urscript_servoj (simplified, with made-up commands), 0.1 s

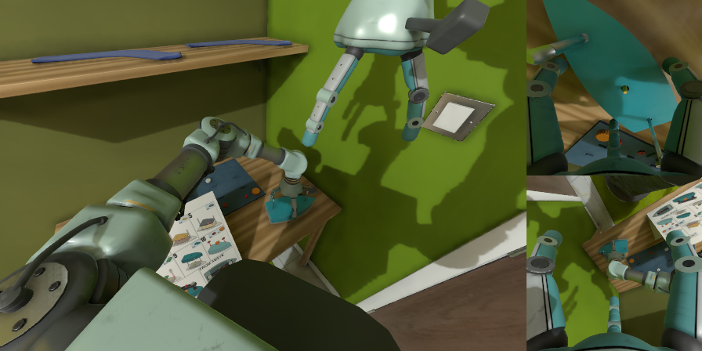R joints 160 -2 -133 83 -44 98 108, 384 24 537, 0 0 -100, 0 100 0, 142, tips 0 -82 147, 71 41 147, -71 41 147. L joints 87 19 -119 75 111 -69 111, 573 134 43, 5 1 -100, -82 -58 -5, 136, tips 0 77 146, 66 -38 147, -65 -38 147. Torso joints 381. Base. Camera 101 36 664, 65 30 -70, 42 -91 0
right: servoj([2.7891, -0.0407, -2.3144, 1.4419, -0.7593, 1.7169, 1.8834])
right: rq_move(0)
right: set_thumb([0.000, -0.082, 0.147])
right: set_index([0.071, 0.041, 0.147])
right: set_middle([-0.071, 0.041, 0.147])
left: servoj([1.5193, 0.3346, -2.0822, 1.3042, 1.9435, -1.2055, 1.9307])
left: rq_move(11)
left: set_thumb([0.000, 0.077, 0.146])
left: set_index([0.066, -0.038, 0.147])
left: set_middle([-0.065, -0.038, 0.147])
set_torso([0.381])
set_base([0.000, 0.000, 0.0000])

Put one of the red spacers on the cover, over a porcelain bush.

left: servoj([1.5712, 0.3502, -2.0770, 1.3479, 1.9795, -1.2423, 1.9527])
left: rq_move(10)
left: set_thumb([0.000, 0.077, 0.147])
set_base([0.000, 0.000, -0.0002])
